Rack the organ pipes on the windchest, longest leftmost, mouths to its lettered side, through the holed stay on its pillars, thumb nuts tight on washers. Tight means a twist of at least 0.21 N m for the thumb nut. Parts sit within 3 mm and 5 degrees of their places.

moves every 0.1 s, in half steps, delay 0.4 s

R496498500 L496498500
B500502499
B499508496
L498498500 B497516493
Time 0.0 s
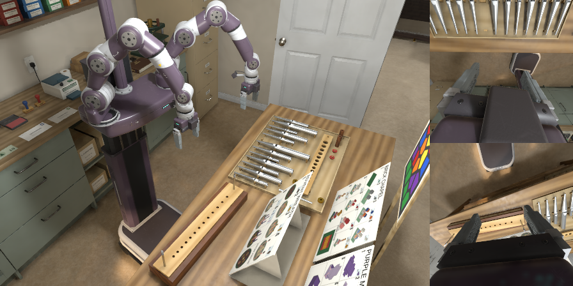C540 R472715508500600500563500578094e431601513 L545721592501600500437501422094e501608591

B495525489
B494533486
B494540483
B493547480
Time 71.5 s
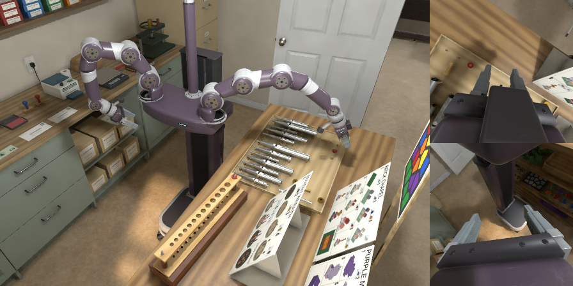C540 R392753598569568526535500406094e362646587 L661746544550587498490504401044e572663552

L500566572496488502500
L499550554498490502500
L497532534
L497514514500498498500
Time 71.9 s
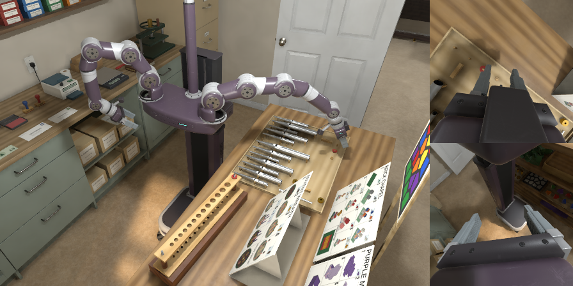C540 R392753598569568526535500406094e362646587 L666762564547588502501502400044e577682563

hold
hold
hold
hold
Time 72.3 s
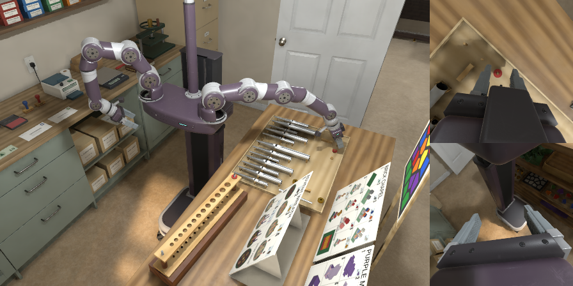C540 R392753598569568526535500406094e362646587 L667771574546589504507500400044e578690567

hold
hold
L496496498
hold
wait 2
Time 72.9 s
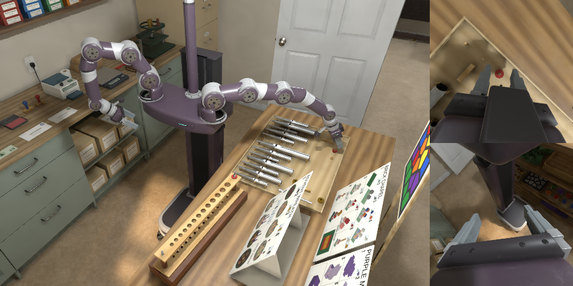C540 R392753598569568526535500406094e362646587 L666772574546589504507500400044e578690567

L496512498
L496528498
L496540498
L498538500500500500500
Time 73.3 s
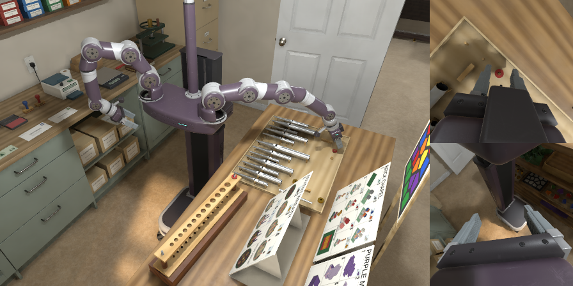C540 R392753598569568526535500406094e362646587 L666772574546589504507500400044e578689567

L498532500
L498522500
L498512500
L498502500
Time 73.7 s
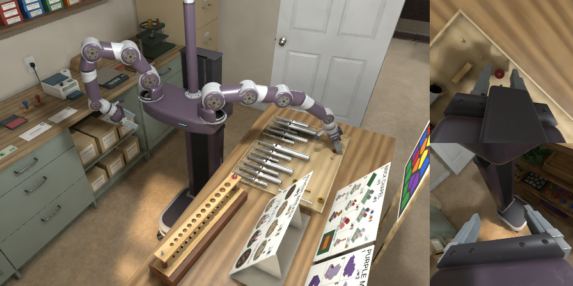C540 R392753598569568526535500406094e362646587 L666779574546589503507500400044e578696567

hold
hold
L498496498500500500471
hold
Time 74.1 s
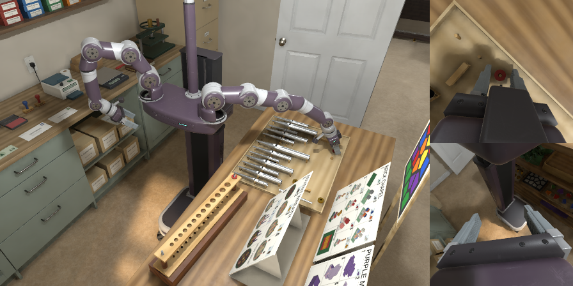C540 R392753598569568526535500406094e362646587 L666783574546589503507500400044e577701567

hold
L498498500
hold
hold
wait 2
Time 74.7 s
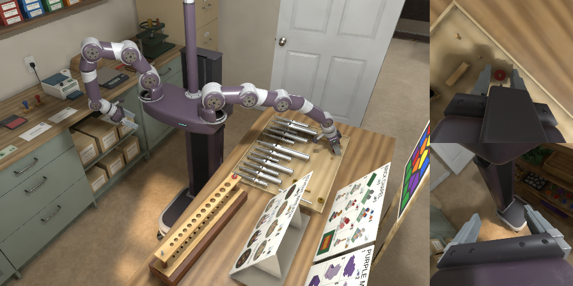C540 R392753598569568526535500406094e362646587 L666782574546589503507500400037e577700567

L498494500
L498480500
L498462498
L493438487500502500500
L485424471500504500500
L477418448500508500500
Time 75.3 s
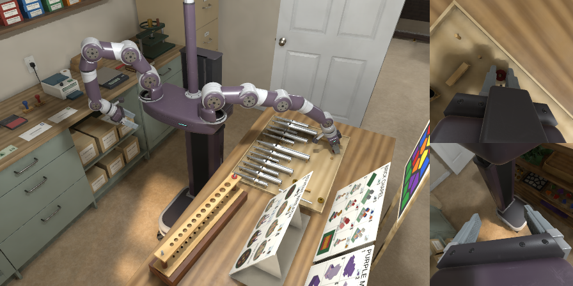C540 R392753598569568526535500406094e362646587 L666782574546589503507500400024e577700567

L472422426500514502500
L467426417500516502500
L467428415500516502500
L466428413498516502500
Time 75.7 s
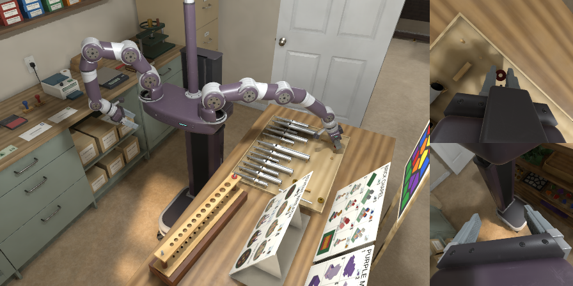C540 R392753598569568526535500406094e362646587 L665770570547588503505500400024e577681564

L464428413498516502500
L464430413500516502500
L462432411500518502500
L460434409500518502500
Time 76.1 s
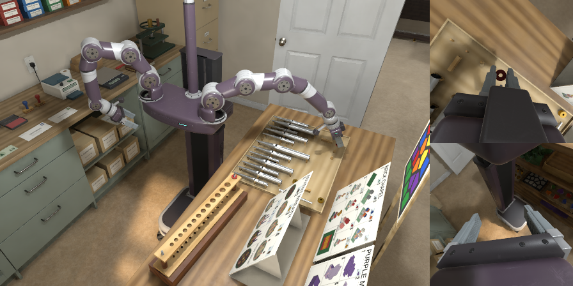C540 R392753598569568526535500406094e362646587 L658754553547588498495501400024e572664556

L458438407500520500500
L456440407500520500500
L454442408498520502500
L450446408498520502500
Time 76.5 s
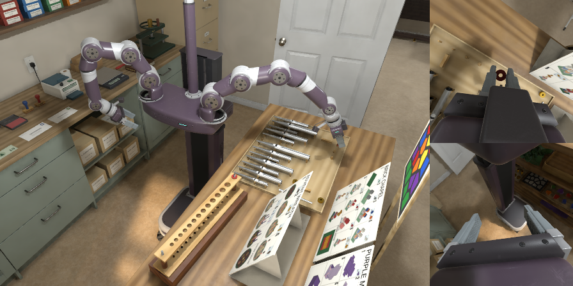C540 R392753598569568526535500406094e362646587 L651740535546589492483500401024e565652548

L448448406500520502500
L446450406500520500500
L444452406500522500500
L440454409498522502500
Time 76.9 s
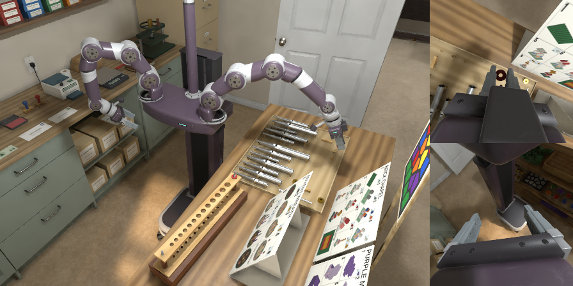C540 R392753598569568526535500406094e362646587 L643730518545589487472500404024e560645543

L438456411498522502500
L434460411500522502500
L432460412500524500500
L428464412500524500500
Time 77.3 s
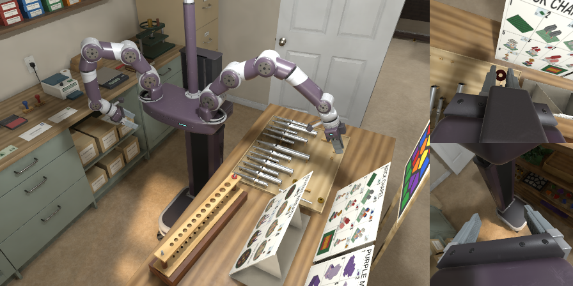C540 R392753598569568526535500406094e362646587 L632720499543589481458501409024e551638536

L426466412498524500500
L423470416500524502500
L421472417500524502500
L419476419498524500500
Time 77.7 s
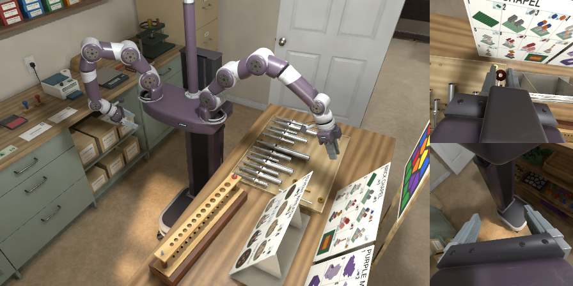C540 R392753598569568526535500406094e362646587 L618710478538589474443501418024e542633529

L415478421498524500500
L411482425500524502500
L409486426500524502500
L407490428500524500500
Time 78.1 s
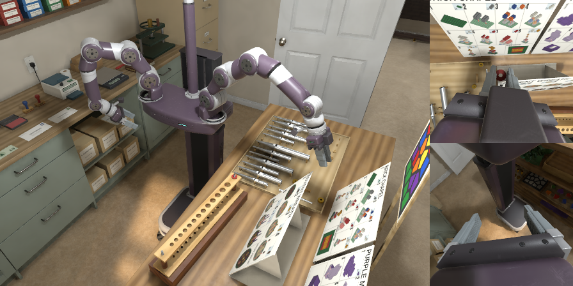C540 R392753598569568526535500406094e362646587 L602705461533589468431501428024e535631524

L406494430498524500500
L404496434498524502500
L402500436500524502500
L400504440500524500500
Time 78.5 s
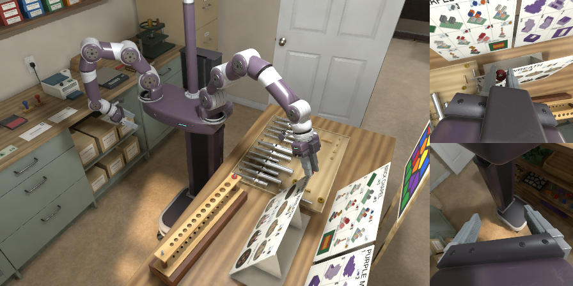C540 R392753598569568526535500406094e362646587 L586702447528589464421500439024e530631520

L399508443498524500500
L397510447498524502500
L397514449498524502500
L398516453500524500500
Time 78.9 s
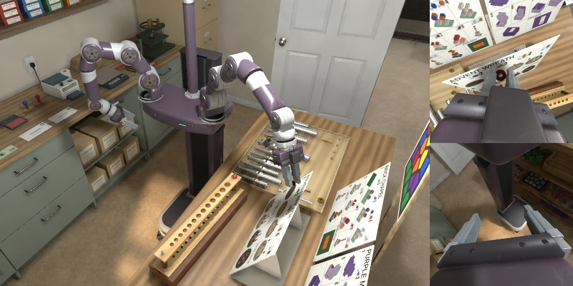C540 R392753598569568526535500406094e362646587 L564702431521589460411501455024e521632513

L396520455500522500500
L394522459498522500500
L392524463498522502500
L393528467498522502500
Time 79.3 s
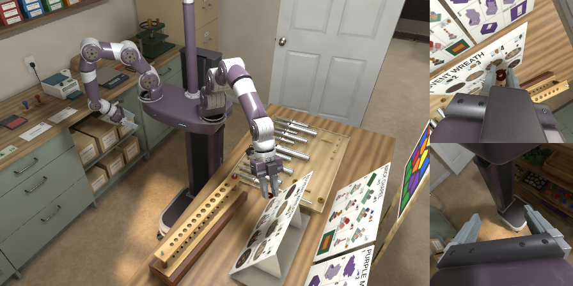C540 R392753598569568526535500406094e362646587 L542704419514589456405500470024e514635507

L395532469500522500500
L395534471500520500500
L395538473498520502500
L395542475498520502500
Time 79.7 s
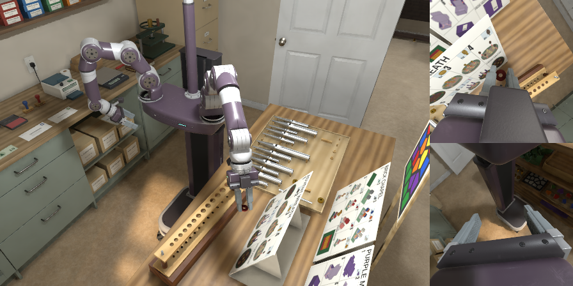C540 R392753598569568526535500406094e362646587 L520709411507589455401500485024e506639502

L398546477498520500500
L400550479500518500500
L402554482500518502500
L402556484498518502500
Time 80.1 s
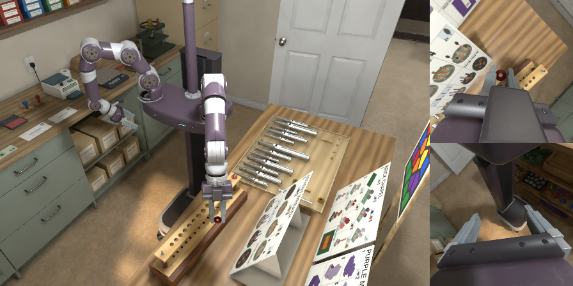C540 R392753598569568526535500406094e362646587 L498717404500589454400500499024e497646496

L404556484498518500500
L408554484498516500500
L416550485498514502500
L437538489498512502500
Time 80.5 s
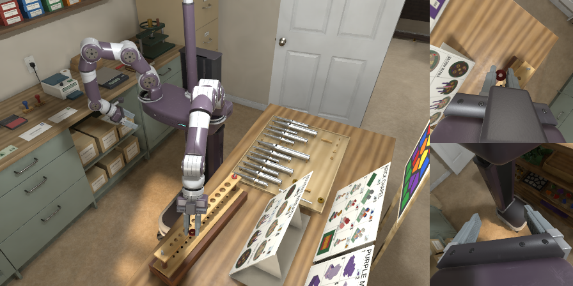C540 R392753598569568526535500406094e362646587 L480727400495589455401500511024e490653492

L457524496
L480510498498504500500
hold
L502498502
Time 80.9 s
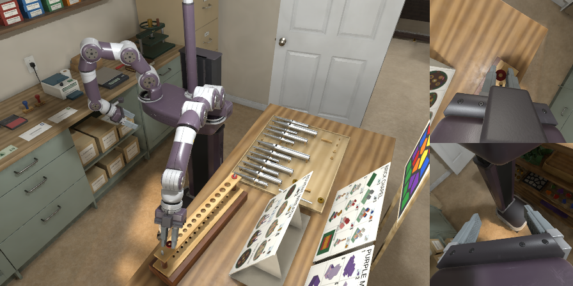C540 R392753598569568526535500406094e362646587 L459739396490589456403500523024e480669486

hold
hold
hold
L502498504
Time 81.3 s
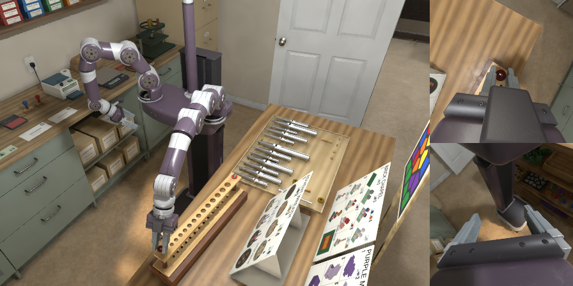C540 R392753598569568526535500406094e362646587 L455742396488589455403500526024e479672486

L505498506
hold
hold
hold
L498512504
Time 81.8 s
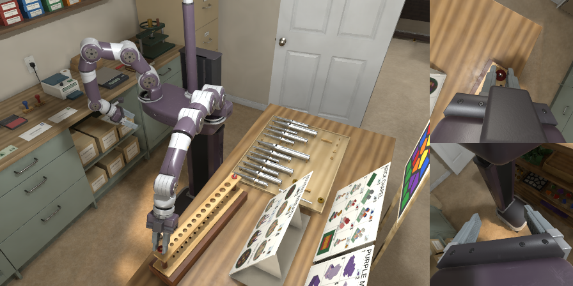C540 R392753598569568526535500406094e362646587 L455742396488589455403500526024e479672486

L497524506502500500500
L499528506
L500522504
L500516504
L500512502
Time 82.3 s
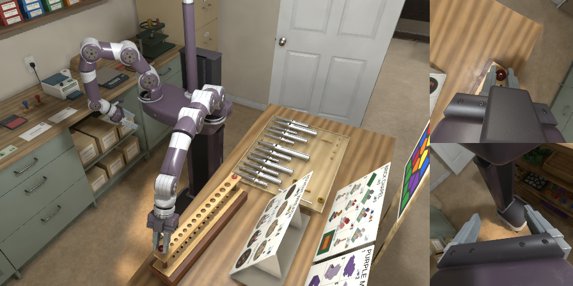C540 R392753598569568526535500406094e362646587 L455742396488589455403500525024e479671486

L500510504500500500500
hold
hold
hold
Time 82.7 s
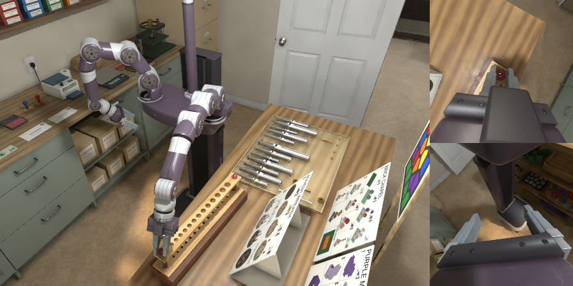C540 R392753598569568526535500406094e362646587 L455747396489589455403500525023e478674486

L504510504
L508510505
hold
hold
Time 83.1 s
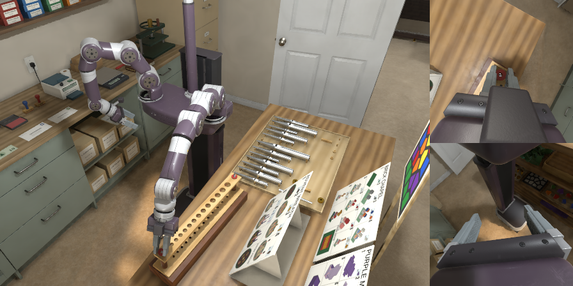C540 R392753598569568526535500406094e362646587 L455747396489589455403500525023e478674486

hold
L504510504
L502510500
L500510498
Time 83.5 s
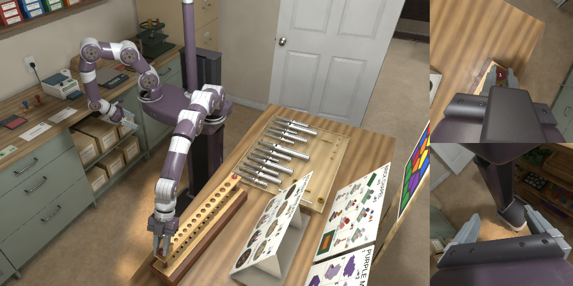C540 R392753598569568526535500406094e362646587 L455747396488588455403500526023e479674486

L498510496
hold
hold
hold
L504508498
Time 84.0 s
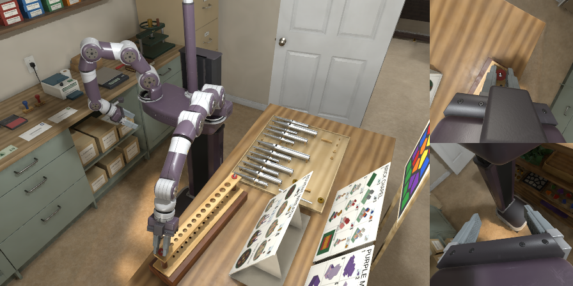C540 R392753598569568526535500406094e362646587 L455747396489589456403500525023e478676485

L506508499
L508508499
hold
hold
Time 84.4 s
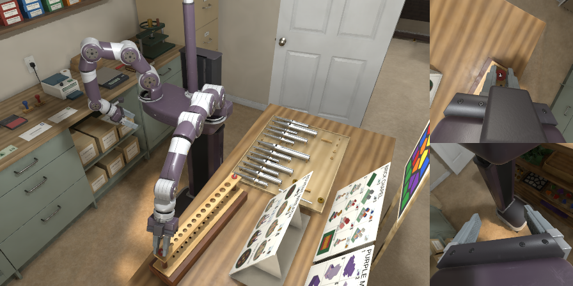C540 R392753598569568526535500406094e362646587 L455747396489589456403500525023e478676485

L506508503
L506508505
L507508507
hold
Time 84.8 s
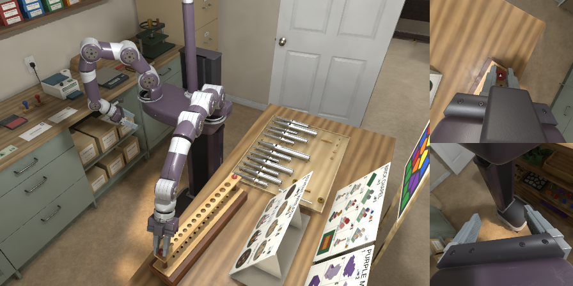C540 R392753598569568526535500406094e362646587 L455747396488589456403500526023e479675485

hold
L505508508
L503508510
hold
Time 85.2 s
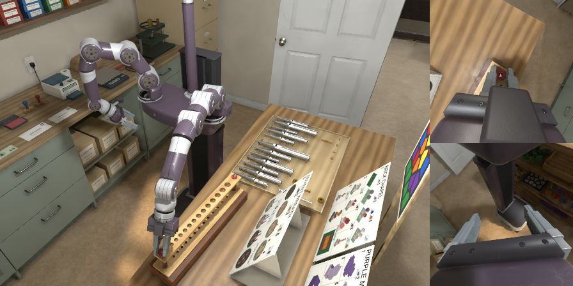C540 R392753598569568526535500406094e362646587 L455747396488588455403500526023e479674486

hold
hold
L498504504
L496504504
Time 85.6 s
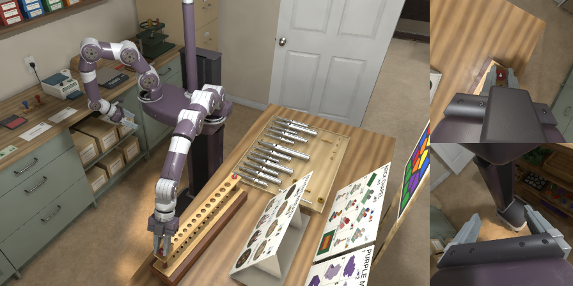C540 R392753598569568526535500406094e362646587 L455748397488588455403500525023e479673486

hold
L496502504
hold
hold
L496502500
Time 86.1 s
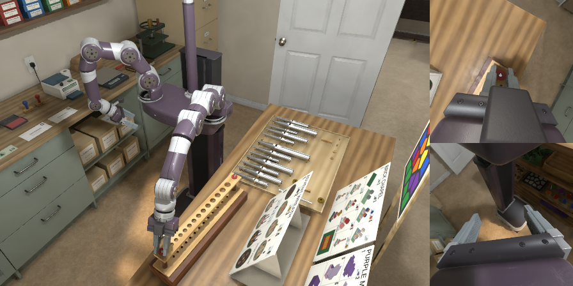C540 R392753598569568526535500406094e362646587 L455748397489589455403501525023e478674486

L494502497
hold
hold
hold
L495502494
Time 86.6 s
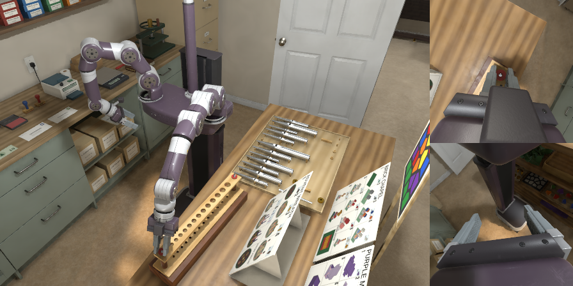C540 R392753598569568526535500406094e362646587 L455748397489589456403501525023e478675486

L495502490
L497502488
L497502488
L497502488
hold
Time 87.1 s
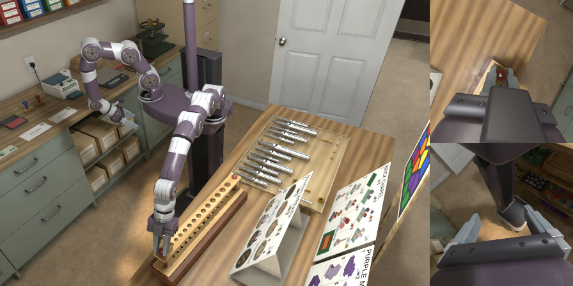C540 R392753598569568526535500406094e362646587 L455748397489589456403501525023e478676485

hold
L499502490
L503502490
L505502490
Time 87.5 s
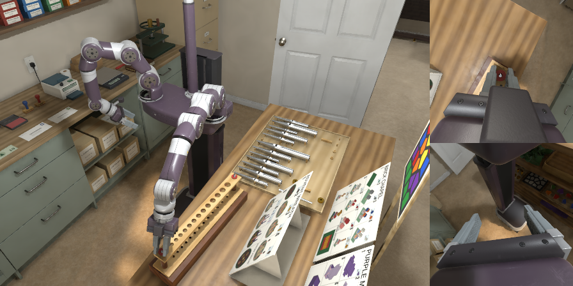C540 R392753598569568526535500406094e362646587 L455748397489590457403501525023e478677485

hold
L505502490
hold
hold
L507502493
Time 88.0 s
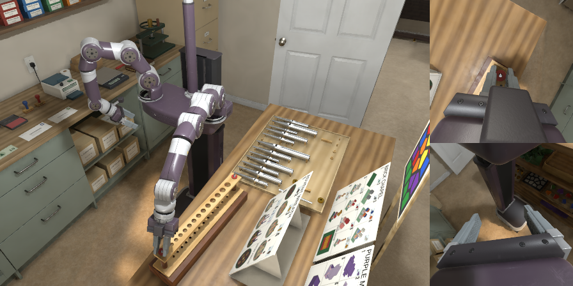C540 R392753598569568526535500406094e362646587 L455748397489590457403500526023e478677485

L508502495
L510502497
hold
hold
L510502497
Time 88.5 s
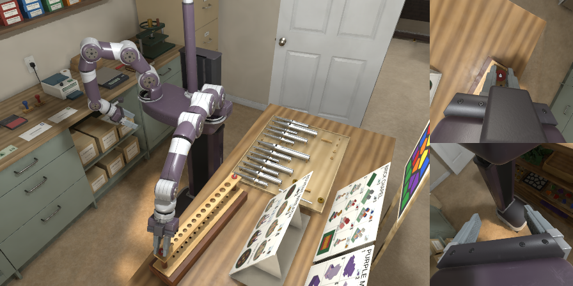C540 R392753598569568526535500406094e362646587 L455748397488589456403500526023e479676485

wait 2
L510502501
L510502503
L510502505
hold
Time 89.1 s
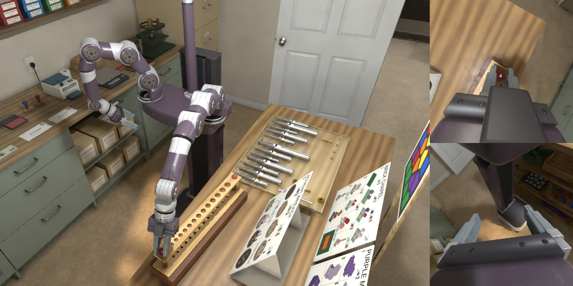C540 R391753598569568526535500406094e362646587 L455748397488589456403500526023e479675485

L509502507
hold
hold
hold
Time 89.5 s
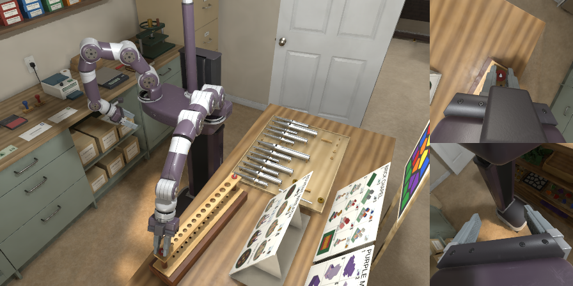C540 R391753598569568526535500406094e362646587 L455748397488588455403500526023e479673486

L508504505
L506506503
hold
hold
hold
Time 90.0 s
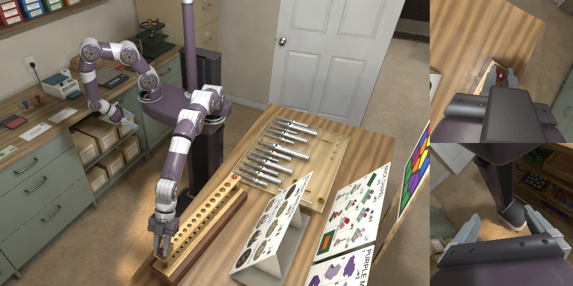C540 R392753598569568526535500406094e362646587 L455748397488588455403500526023e479673486

L505504506
L505504508
L503502510
L503502512
hold
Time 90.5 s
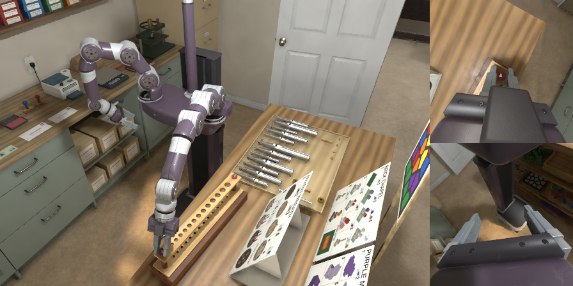C540 R392753598569568526535500406094e362646587 L455748397488588455403500526023e479674486

hold
hold
L503502508
L503504506
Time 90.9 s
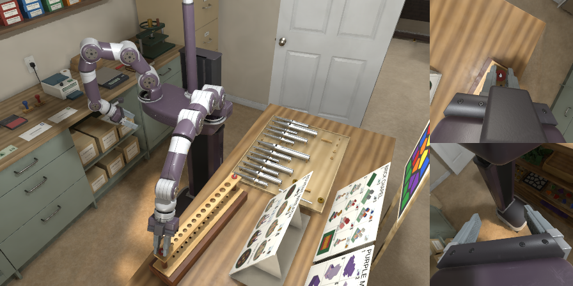C540 R392753598569568526535500406094e362646587 L455748397488588454403500525023e479672486

hold
hold
hold
L503508506
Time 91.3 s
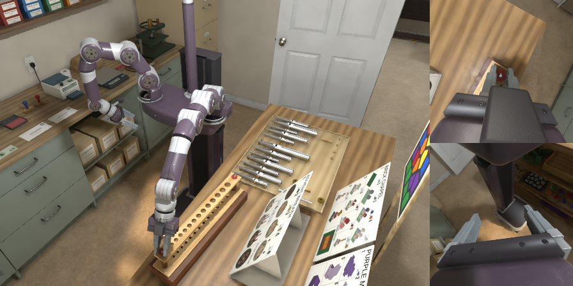C540 R392753598569568526535500406094e362646587 L455748397488588455403500525023e479673486

L503512506
L502516504
L502516504502500500521
hold
